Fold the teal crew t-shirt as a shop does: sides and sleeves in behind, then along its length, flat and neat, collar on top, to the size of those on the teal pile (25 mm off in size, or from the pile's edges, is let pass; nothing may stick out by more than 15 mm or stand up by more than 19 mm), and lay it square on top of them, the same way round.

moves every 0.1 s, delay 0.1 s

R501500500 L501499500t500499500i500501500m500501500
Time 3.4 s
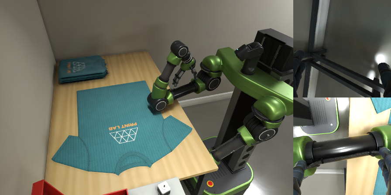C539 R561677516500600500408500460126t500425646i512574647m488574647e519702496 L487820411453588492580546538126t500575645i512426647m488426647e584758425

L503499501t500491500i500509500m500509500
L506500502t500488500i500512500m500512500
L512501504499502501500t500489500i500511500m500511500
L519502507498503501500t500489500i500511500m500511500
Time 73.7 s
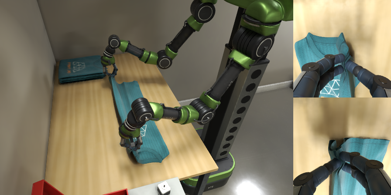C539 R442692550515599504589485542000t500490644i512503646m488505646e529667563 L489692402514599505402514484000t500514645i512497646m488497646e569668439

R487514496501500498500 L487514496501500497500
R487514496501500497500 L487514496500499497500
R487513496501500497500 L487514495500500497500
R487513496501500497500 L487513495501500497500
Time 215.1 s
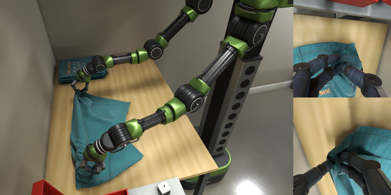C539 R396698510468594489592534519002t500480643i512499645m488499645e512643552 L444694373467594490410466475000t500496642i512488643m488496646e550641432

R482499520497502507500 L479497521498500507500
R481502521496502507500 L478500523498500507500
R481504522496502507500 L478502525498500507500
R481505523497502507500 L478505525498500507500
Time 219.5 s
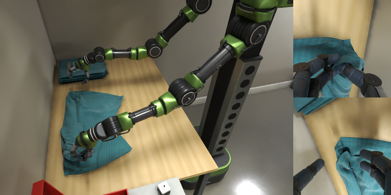C539 R388692535457589486590544506063t500459645i512540647m488539646e512647563 L426698391451586485417449477000t500496642i512488643m488496647e544640441

R522490505502503493500
R524490504502503493500
R526490503501503493500
R528490502501503493500
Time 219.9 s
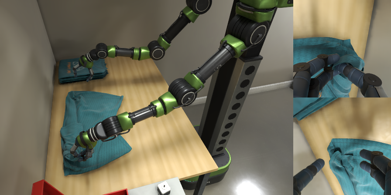C539 R396689537464593489593536504063t500459645i512540647m488539646e516651564 L426698391451586485417449477000t500496642i512488643m488496647e544640441

R530491501502503493500
R533491499502503493500
R535492498502503492500
R536492497501503492500
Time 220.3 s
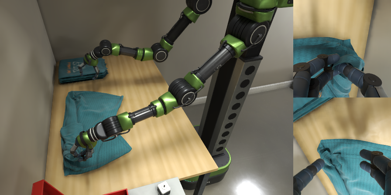C539 R407686537471596492596529501063t500459645i512540647m488539646e521655564 L426698391451586485417449477000t500496642i512488643m488496647e544640441

R538493496501503492500
R540493495501502493500
R542493494502502493500
R545494494502503493500
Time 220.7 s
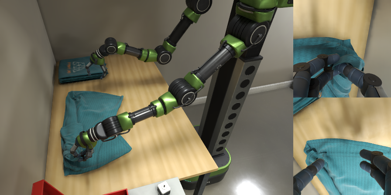C539 R422683536481598495598519498063t500459645i512540647m488539646e529660563 L426698391451586485417449477000t500496642i512488643m488496647e544640441

R547494492502503493500
R549495491501503492500
R550496489501503492500
R552497489501503492500
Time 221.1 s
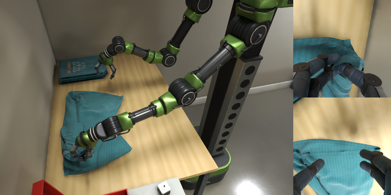C539 R437682533488599497599512495063t500459645i512540647m488539646e535663562 L426698391451586485417449477000t500496642i512488643m488496647e544640441

R554497487502502492500
R557498486502502492500
R555498486502502493500
R539499490501502495500
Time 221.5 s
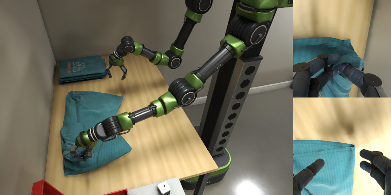C539 R459681528497600499600503492063t500459645i512540647m488539646e545667562 L426698391451586485417449477000t500496642i512488643m488496647e544640440

hold
R506500499
hold
hold
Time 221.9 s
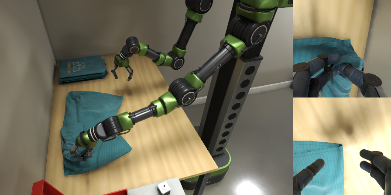C539 R464681526500600500600500490063t500459645i512540647m488539646e547668562 L426698391451586485417449477000t500496642i512488643m488495647e544640440

hold
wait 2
L503498502 B501500500
L505498502 B503500500
L507498502 B505499500
